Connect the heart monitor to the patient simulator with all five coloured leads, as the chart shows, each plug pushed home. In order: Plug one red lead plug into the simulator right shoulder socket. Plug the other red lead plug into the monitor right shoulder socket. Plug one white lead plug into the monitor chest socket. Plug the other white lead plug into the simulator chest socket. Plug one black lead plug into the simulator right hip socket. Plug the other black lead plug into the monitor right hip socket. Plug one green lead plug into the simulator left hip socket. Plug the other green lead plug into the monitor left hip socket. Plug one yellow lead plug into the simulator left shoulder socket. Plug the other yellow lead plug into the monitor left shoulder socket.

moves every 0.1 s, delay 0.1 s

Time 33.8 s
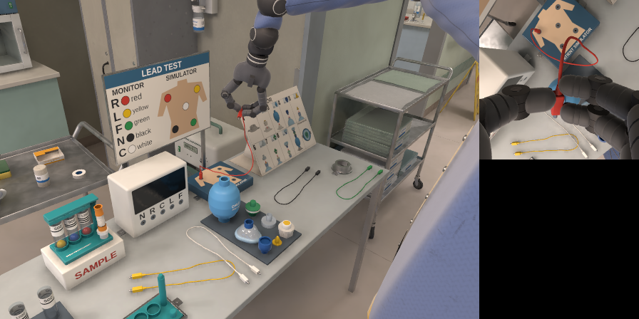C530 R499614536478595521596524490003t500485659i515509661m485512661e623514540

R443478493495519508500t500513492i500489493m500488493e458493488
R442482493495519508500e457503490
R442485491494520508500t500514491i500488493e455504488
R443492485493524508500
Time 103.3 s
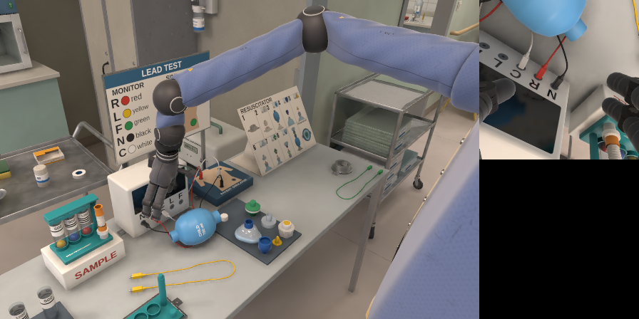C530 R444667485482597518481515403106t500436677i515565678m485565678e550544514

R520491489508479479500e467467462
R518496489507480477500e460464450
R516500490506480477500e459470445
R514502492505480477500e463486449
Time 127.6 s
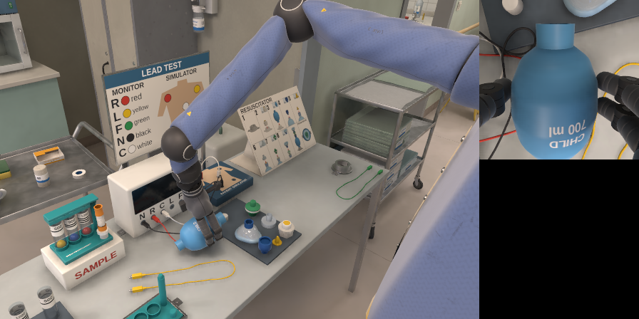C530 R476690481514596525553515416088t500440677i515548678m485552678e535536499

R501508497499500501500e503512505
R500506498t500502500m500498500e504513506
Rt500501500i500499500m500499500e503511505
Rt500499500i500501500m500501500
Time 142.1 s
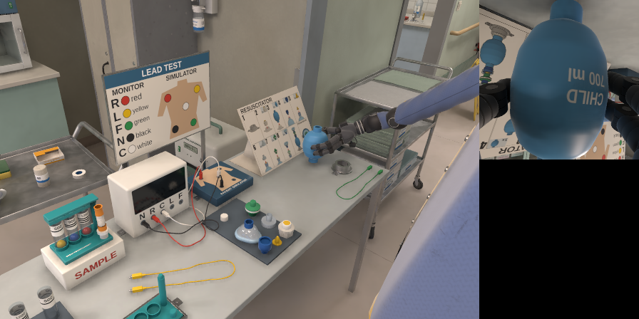C530 R584687620412546509493505400087t500444677i515555679m485552678e699571532

R500502498
R500502498
R500502499
R500502499
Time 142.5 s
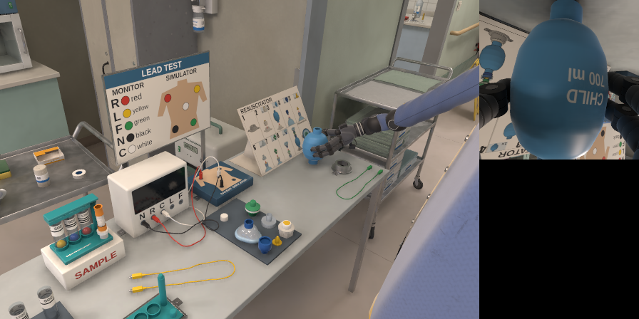C530 R585689620412546509493505400087t500444677i515555679m485552678e698572532

R500502498
R501502498
R500497498
hold
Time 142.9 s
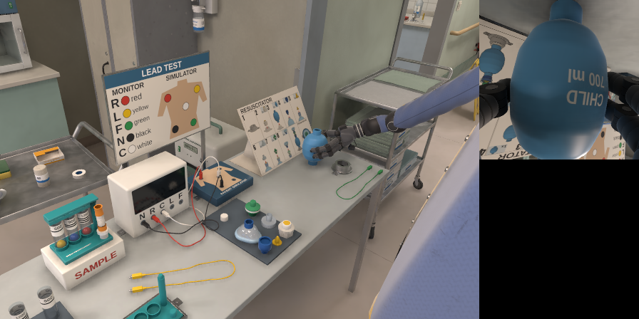C530 R584690620411546509493505400087t500444677i515555679m485552678e697573532

hold
hold
hold
hold
R501498498
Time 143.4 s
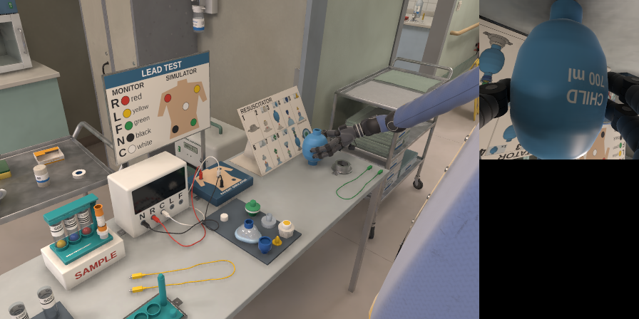C530 R584690620412546509493505400087t500444677i515555679m485552678e698573532

hold
R500499499
R500499499500499500500
hold
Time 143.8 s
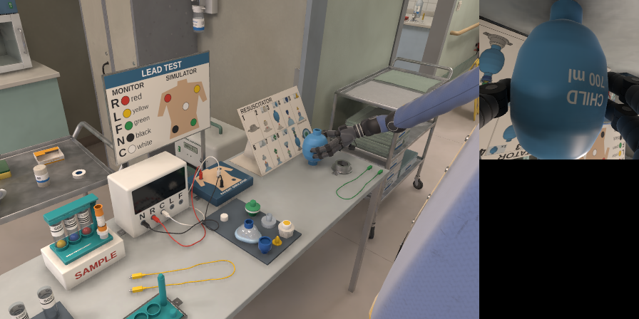C530 R584690620412546509493505400087t500444677i515555679m485552678e698573532

hold
R500499499t500504500i500498500m500497500
Rt500501500i500499500m500499500
Rt500499500i500501500m500501500
Rt500498500i500502500m500502500
Rt500497500i500504500m500504500
Rt500496500i500505500m500504500
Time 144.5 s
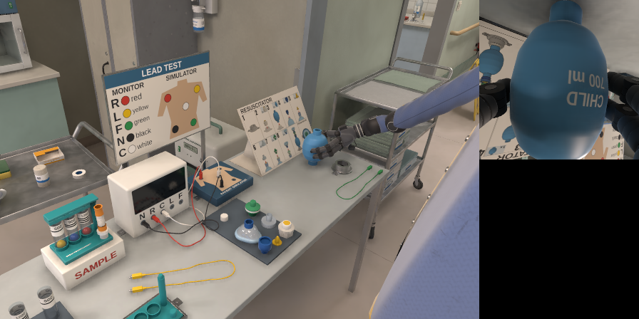C530 R584690620411546508494505400090t500442677i515556679m485553678e697574532

Rt500488500i500512500m500514500
Rt500484500i500517499m500519500
Ri500513499
hold
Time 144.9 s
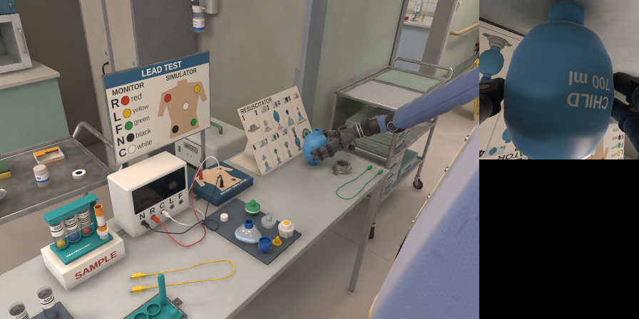C530 R584690620412546508494505400114t500431677i515568679m485566679e697574532

hold
hold
hold
hold
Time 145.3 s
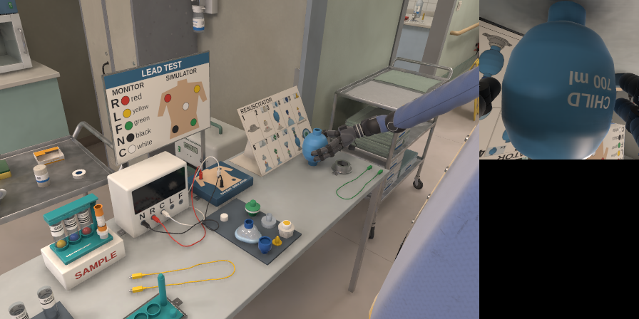C530 R584690620412546508494505400127t500424677i515574678m485574678e697574532

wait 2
R509492498
R519486497
R529479496
R533475495500500500500t500506500i500497500m500496500
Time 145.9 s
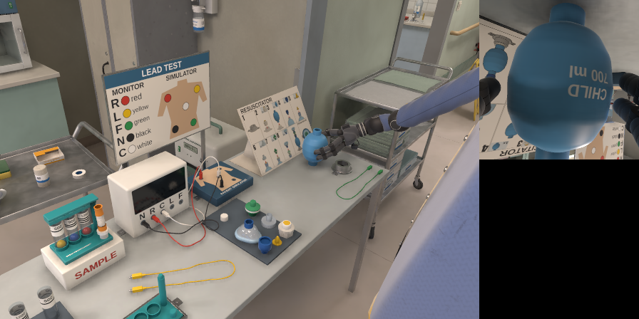C530 R589688619412546508493505400127t500424677i515574678m485574678e701572531

R537474496498501499500t500513500i500489500m500488500
R536477495495503497500i500489500
R527484496491505495500i500489500m500488500
R517492497488508493500t500504500i500489500m500488500
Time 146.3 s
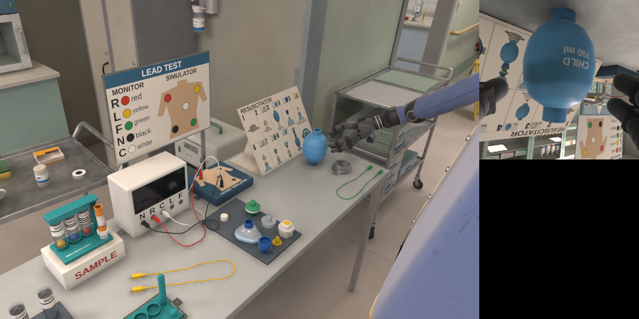C530 R605678617413549510489501401105t500436677i515564678m485563678e717563522

R511496498486509492500t500503500i500489500m500488500
R511497497486510491500t500506500i500488500m500488500
R511497497486511491500t500508500i500488497m500488494
R511497496486511491500t500509500i500488492m500488489
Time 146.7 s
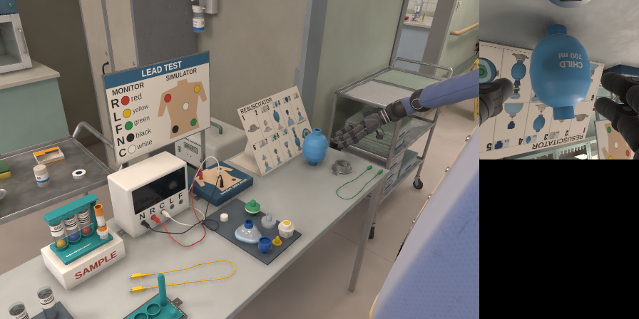C530 R611677617421560511474482405086t500441677i515551678m485549678e721560519

R511497496487511491500t500508500i500488486m500487484
R511497497488512491500t500510494i500488485m500489487
R510497497488513492500t500512489i500490490m500490493
R510498497488513492500t500512485i500490496m500491498
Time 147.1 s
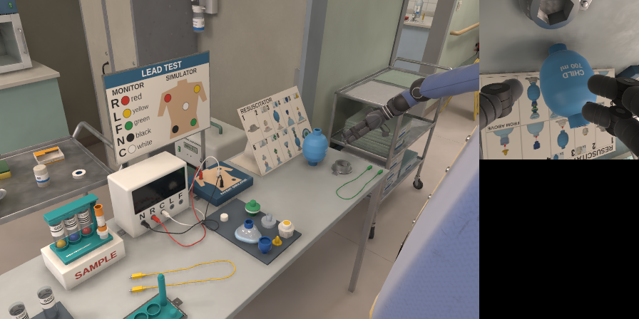C530 R616677616429570511457470415061t500451676i515536665m485533662e723559518

R511498497489513491500t500512487m500495500
R511498497490514491500t500509493i500494500m500495500
R511498496490514492500t500507497i500495500
R511497497490514492500t500505500m500497500
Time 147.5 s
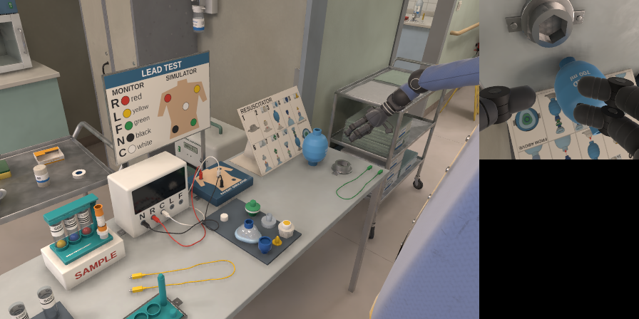C530 R621678615440579512437463431036t500467659i515526661m485525660e724558517

R511497497491515492500t500505500
R510498497492516492500t500506500
R510498497493516492500t500504499i500498499m500499499
R510498497493516492500t500502500i500500499m500500499
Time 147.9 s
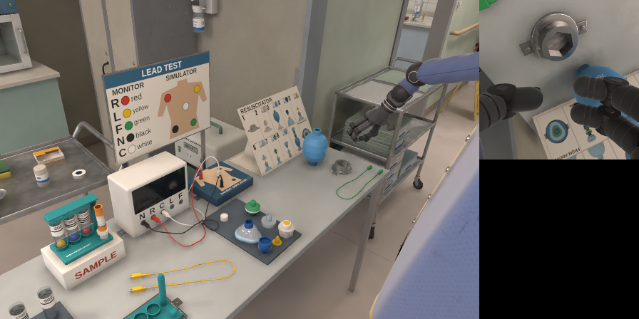C530 R627678614454587514418463456025t500475659i515522660m485523660e724557518

R511500496493516492500t500501500m500501500
R510501496493516492500i500501500m500500501e488495510
R509503497494516492500e486494510
R508504497495517492500
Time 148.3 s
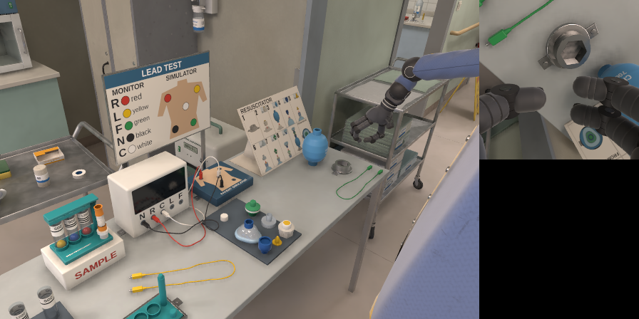C530 R631679613465593514408468478024t500476659i515522660m485523660e722556519

R509508496496517492500
R508509495497517492500
R507510495497518492500
R507510496498518492500
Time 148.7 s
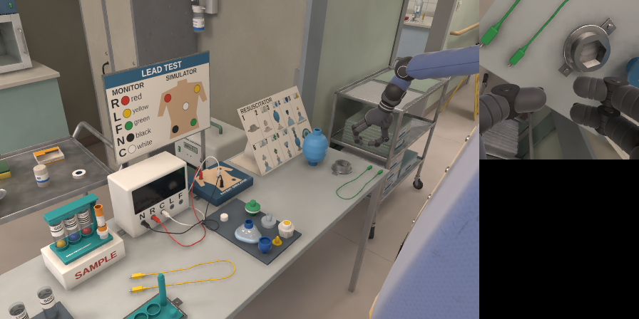C530 R635682612479597515402478504024t500476659i515522660m485522660e718555522

R508511496499518492500
R507511496499518493500
R507511495500518493500
R508511496500518493500
